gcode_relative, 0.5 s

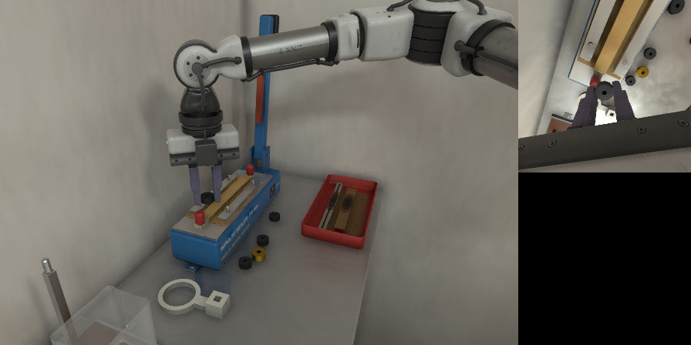R 783 96 131, 0 0 -100, -49 -87 0, 23. Base. Camera 345 405 428, 64 -64 -43, -71 -71 0

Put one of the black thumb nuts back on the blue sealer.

G91 G1 X42.7 Y-16.5 Z-17.9 A-0.3 B0.0 C2.9 S13.0
